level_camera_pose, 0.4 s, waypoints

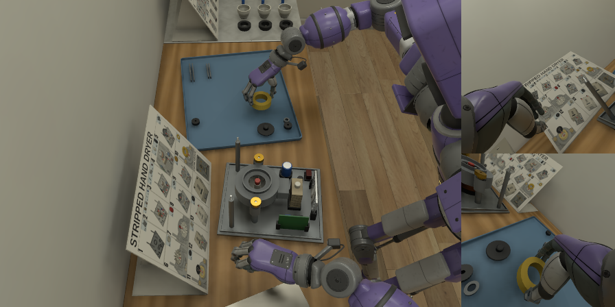R 91 966 1029, 0 100 0, -94 0 -35, 63, tips 15 7 125, 23 84 126, 7 85 125, -10 42 56. L 20 855 386, -54 82 19, 77 58 -27, 12, tips 15 -33 124, 23 -60 125, 6 -60 125, -10 -40 66. Base. Camera 1027, -1 78 63, 100 1 0
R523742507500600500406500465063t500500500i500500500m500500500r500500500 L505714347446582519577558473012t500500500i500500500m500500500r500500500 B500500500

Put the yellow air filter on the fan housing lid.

R528729482499600500407500464048t500511500i500497500m500493499 L505714346
